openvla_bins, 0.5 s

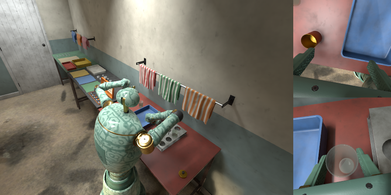R 120 245 1471, 45 32 83, 75 37 -55, 58. L -202 40 1499, -2 84 55, 63 44 -64, 110. Base. Camera 1084, 2 -84 -55

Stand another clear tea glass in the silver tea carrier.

128 123 125 128 128 128 126 128 128 128 128 128 128 255 128 128 128
